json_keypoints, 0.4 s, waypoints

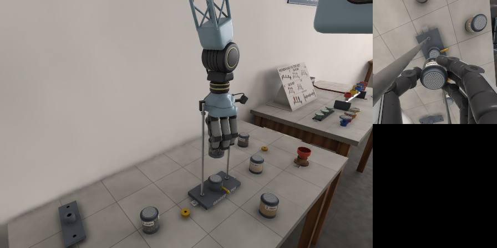R 594 -61 213, -1 0 -100, -97 24 1, 50, tips 0 -39 176, 30 11 178, 0 34 178, -30 21 178. Base. Camera 107 344 568, 79 -46 -42, -51 -86 -2
{"arm": {"points": [595.3, -60.4, 332.8, 627.3, -69.3, 212.3, 559.9, -52.3, 213.2], "thumb": [0.0, -38.7, 175.6], "index": [30.3, 10.6, 178.4], "middle": [0.0, 34.2, 177.9], "ring": [-30.3, 21.4, 177.8]}, "base": [0.0, 0.0, 0.000]}

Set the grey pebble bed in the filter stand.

{"arm": {"points": [594.6, -61.2, 240.7, 620.2, -68.3, 120.5, 566.9, -54.8, 120.9], "thumb": [0.0, -18.8, 170.6], "index": [30.3, 0.1, 174.3], "middle": [0.0, 24.5, 175.0], "ring": [-30.3, 10.5, 174.0]}, "base": [-0.1, 0.0, 0.000]}
